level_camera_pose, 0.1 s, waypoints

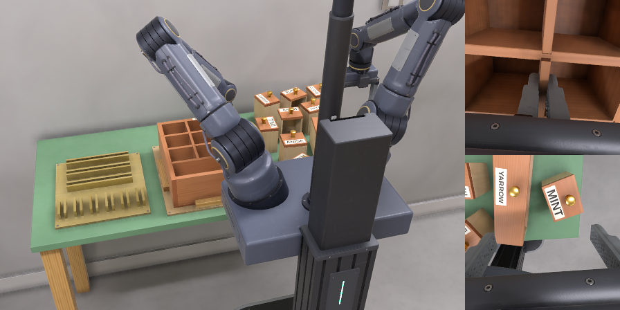R 391 902 1510, 0 100 0, 96 0 27, 110. L -30 1045 1444, 0 100 0, 97 0 24, 8. Base. Camera 1147, 0 59 81, 100 0 0
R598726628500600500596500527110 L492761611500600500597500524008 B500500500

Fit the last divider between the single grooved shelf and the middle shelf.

R598726627500600500597500526110 L492764611500600500597500525000
